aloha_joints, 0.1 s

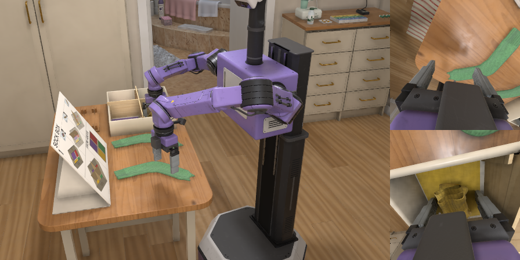R joints 152 109 21 135 -67 -119 -2, 342 -352 20, 0 0 -100, 98 -20 0, 94. L joints 129 34 49 107 -40 -80 93, 476 145 107, 0 0 -100, 25 -97 -1, 94. Torso joints 651. Base. Camera 864 1317 917, -34 -81 -48, -92 40 -1
[2.252, 0.595, 0.862, 1.869, -0.691, -1.402, 1.627, 1.00, 2.662, 1.901, 0.373, 2.350, -1.162, -2.080, -0.044, 1.00, 0.651, 0.000, 0.000, 0.000]

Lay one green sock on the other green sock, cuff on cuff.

[2.252, 0.595, 0.863, 1.869, -0.690, -1.403, 1.627, 1.00, 2.657, 1.894, 0.377, 2.348, -1.162, -2.071, -0.046, 1.00, 0.650, 0.000, 0.000, 0.000]
